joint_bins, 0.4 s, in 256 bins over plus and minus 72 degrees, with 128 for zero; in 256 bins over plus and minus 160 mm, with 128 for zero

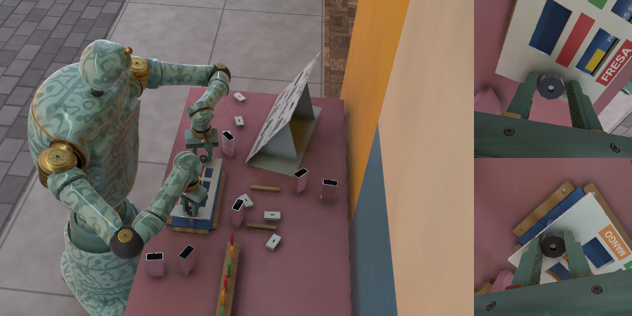R joints 88 29 -77 115 -142 124 146, 431 -90 900, -1 0 -100, -96 27 1, 27. L joints 83 40 -73 131 128 -129 -111, 381 144 900, 0 1 -100, -90 -43 0, 38. Torso joints 247. Base. Camera 918 -1088 2244, -22 67 -71, 94 33 1

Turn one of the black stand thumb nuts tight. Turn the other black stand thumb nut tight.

128 128 128 128 128 128 128 0 129 128 127 128 127 130 134 88 128 128 128 128
